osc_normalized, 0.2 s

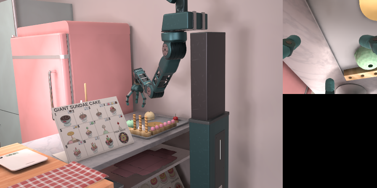R 584 -263 150, 14 7 -99, -56 83 -2, 106, tips 0 -61 152, 53 31 153, -53 31 152. Base. Camera -756 1314 563, 62 -76 -16, -78 -63 -4

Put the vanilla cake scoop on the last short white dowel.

[-0.066, -0.245, -0.139, -0.001, -0.057, -0.171, -0.44, 0.000, 0.000, 0.000, 0.000, 0.000, 0.000, 0.000, 0.000, 0.000, 0.000, 0.000, 0.000]
